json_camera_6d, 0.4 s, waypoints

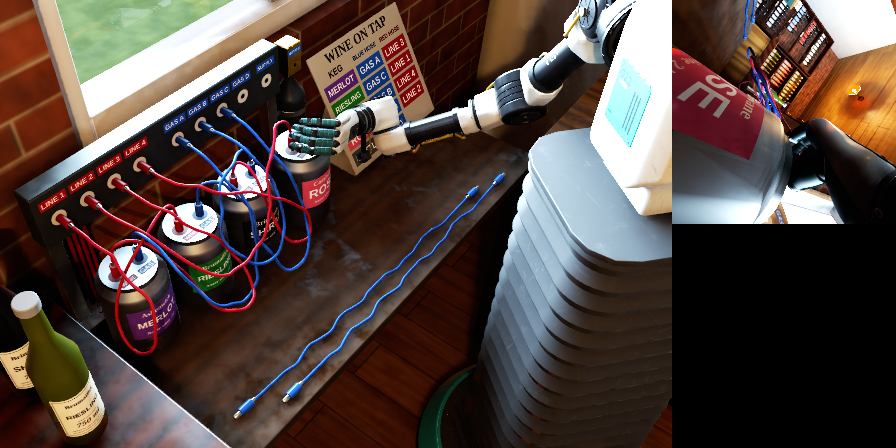R -82 -178 1511, -99 -2 -17, 12 58 -81, 7, tips 13 37 124, 26 58 126, 2 59 127, -12 50 122, -28 52 110. Base. Camera 1187, 1 -69 -72
{"arm": {"position": [-0.082, -0.178, 1.511], "rotation": [-0.114, 0.817, 0.565, 0.122, 0.576, -0.808], "gripper": 0.007, "thumb": [0.013, 0.037, 0.124], "index": [0.026, 0.058, 0.126], "middle": [0.002, 0.059, 0.127], "ring": [-0.012, 0.050, 0.122], "little": [-0.028, 0.052, 0.110]}, "base": [0.000, 0.000, 0.000]}

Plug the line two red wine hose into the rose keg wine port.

{"arm": {"position": [-0.082, -0.172, 1.518], "rotation": [-0.109, 0.817, 0.567, 0.120, 0.577, -0.808], "gripper": 0.000, "thumb": [0.020, 0.076, 0.104], "index": [0.019, 0.034, 0.115], "middle": [0.005, 0.042, 0.119], "ring": [-0.012, 0.049, 0.122], "little": [-0.028, 0.051, 0.110]}, "base": [0.000, 0.000, 0.000]}
